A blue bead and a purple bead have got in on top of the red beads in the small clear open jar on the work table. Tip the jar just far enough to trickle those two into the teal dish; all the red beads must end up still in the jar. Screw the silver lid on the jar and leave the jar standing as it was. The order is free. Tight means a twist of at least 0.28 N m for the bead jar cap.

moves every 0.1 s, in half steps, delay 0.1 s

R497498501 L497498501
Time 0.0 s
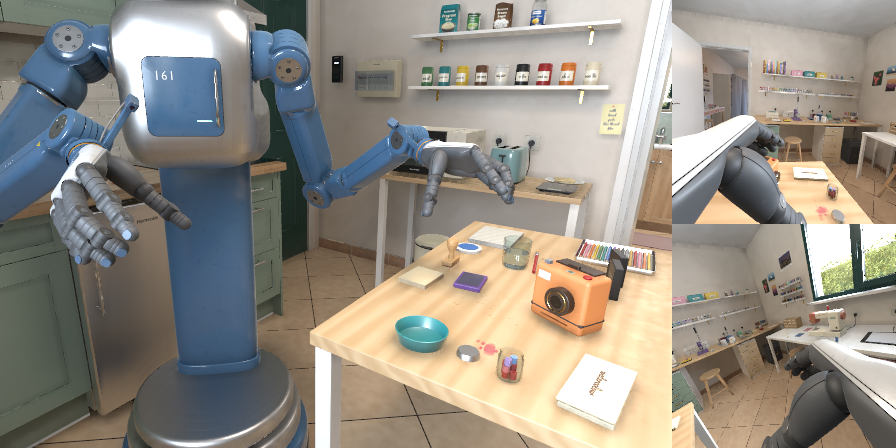C516 R430549398577561480488483402137t521485675i530648677m506649678r482650673l460647646e292568473 L567553469496566425416538538136t521515675i530352677m506351678r482350673l460353646e489576609

Ri499500500m500497500 L497498501
Ri497500500m500473498r500485502l500497502
Ri494500500m501438479r501441491l502469509
Ri493500499m502425446r502417458l509424494
Rm503448440r503433425l510416454
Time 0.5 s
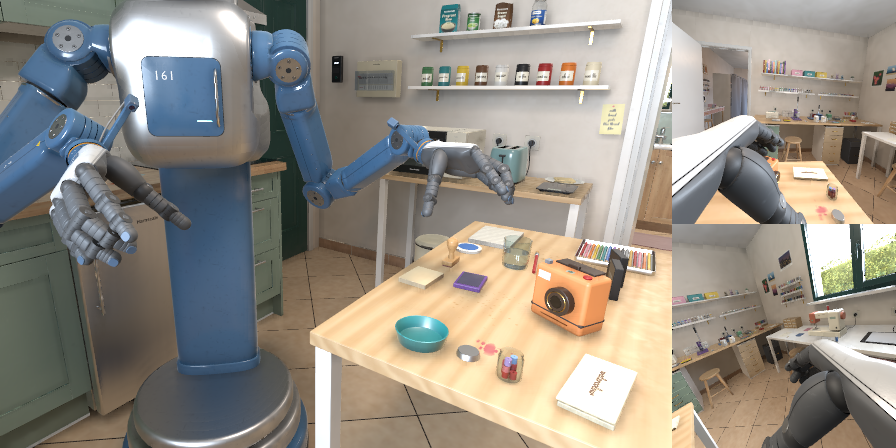C516 R430549398577561480488483402117t521484675i525648677m506597664r483604669l462624654e292568473 L567553469496566425416538538136t521515675i530352677m506351678r482350673l460353646e489576609

Rm502479459r502471437l506449436
Rm501496485l501487453
Rm500499491r501500493l500501482
Rr501500497l500502494
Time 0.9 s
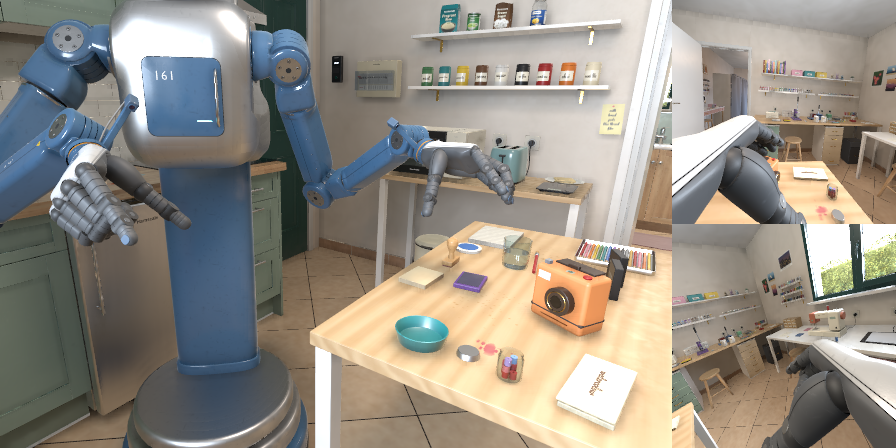C516 R430549398577561480488483402097t521484675i522643678m509562612r485557597l469554593e292568473 L567553469496566425416538538136t521515675i530352677m506351678r482350673l460353646e489576609

Rl501501496 Li499500500m500502500
Li497500500m500527498r500515502l500503502
Rl501500498 Li494500500m501562479r501559491l502531509
Li493500499m502576446r502583458l509576494
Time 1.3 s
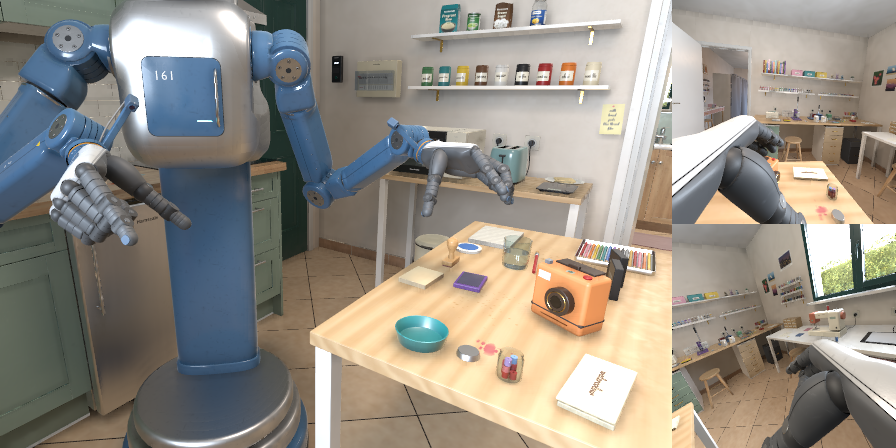C516 R430549398577561480488483402097t521484675i522643678m509562606r486557594l470555586e292568473 L567553469496566425416538538133t521515675i528352677m506371677r482362674l460356648e489576609

Lm503552440r503567425l510584454
Lm502521459r502529437l506551436
Lm501504485l501513453
Lm500501491r501500493l500499482
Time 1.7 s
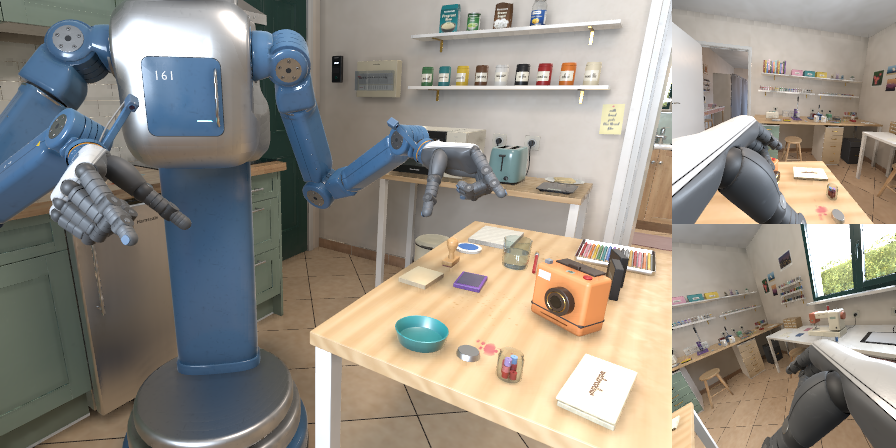C516 R430549398577561480488483402097t521484675i522643678m509562606r486557594l470555585e292568473 L567553469496566425416538538097t521516675i522357678m509438613r485443599l470447598e489576609

Lr501500497l500498494
R497494503 L497494503l501499496
R497484503e500488500 L497484503e501488498
R497472501e500472500 L498470504l501500498e501474498
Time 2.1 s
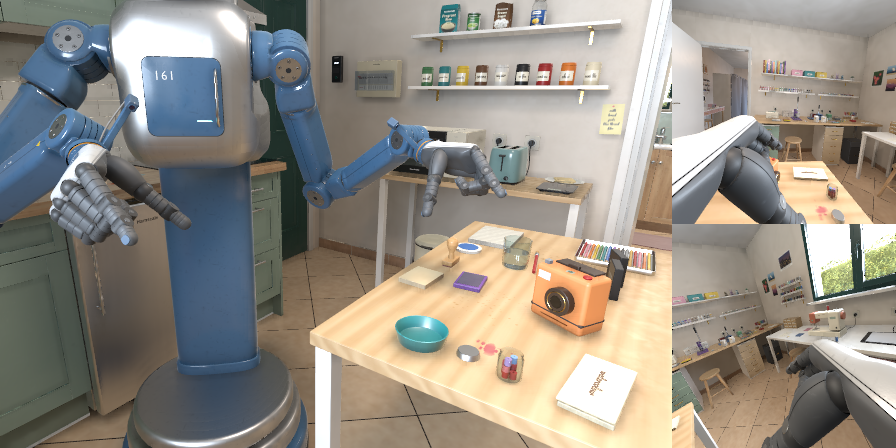C516 R430548398577561480488483402097t521484675i522643678m509562606r486557594l470555585e292567473 L567552469496566425416538538097t521516675i522357678m509438606r486443594l470445586e489576609

R499458502e500458500 L499456502e502460496
R498450504e502454496 L499448502e505456498
R498440504e503452493 L497440501e509454495
R497446501e502454495 L497446503e506456496
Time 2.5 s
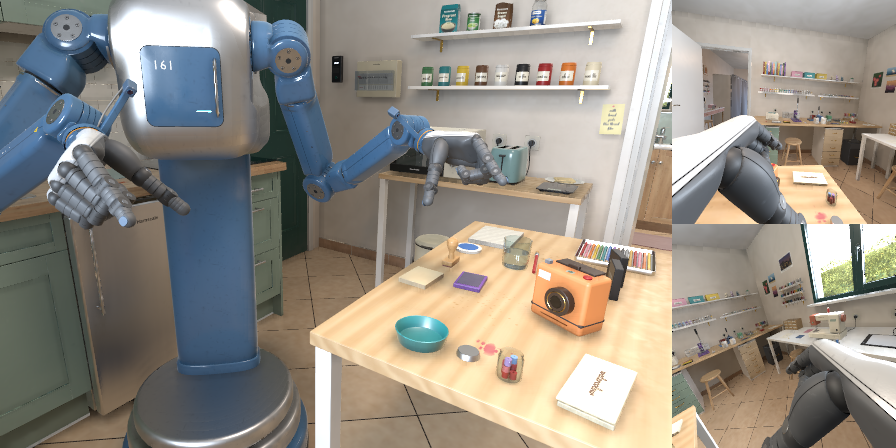C516 R430540398577561480488483402097t521484675i522643678m509562606r486557594l470555585e292559473 L567544469496566425416538538097t521516675i522357678m509438606r486443594l470445585e489567609

R497452501e501456498 L497450501e502458496
R497456501e500456500 L497454501e501458498
R497454501e500454500 L497452501e502456496
R497454501e500454500 L497452503e501456498
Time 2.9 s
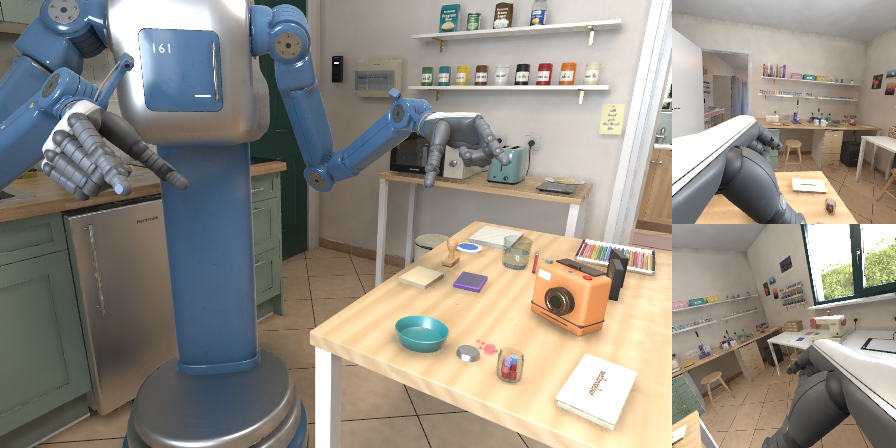C516 R430530398577561480488483402097t521484675i522643678m509562606r486557594l470555585e292550472 L567534469496566425416538538097t521516675i522357678m509438606r486443594l470445585e490558608

R497454503e500454500 L497452503e501456498
R497454503e500456500 L497454503e501456498
R497454503e500456500 L499452502e502458496
R497454501e500456500 L499452502e502458496
